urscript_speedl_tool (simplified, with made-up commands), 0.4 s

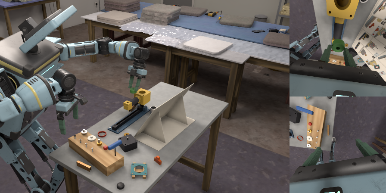R -305 726 1070, -1 100 0, -23 0 -97, 110. L -53 824 1605, -22 94 -26, 76 0 -65, 39. Base. Camera 1042, 1 48 88, 100 -2 0

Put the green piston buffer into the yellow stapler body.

right: speedl(in_tool([0.000, 0.000, 0.000, 0.00, 0.00, 0.00]), a=5)
right: rq_move(0)
left: speedl(in_tool([0.000, 0.000, 0.000, 0.00, 0.00, 0.00]), a=5)
left: rq_move(185)
set_base([0.084, 0.136, 0.068])
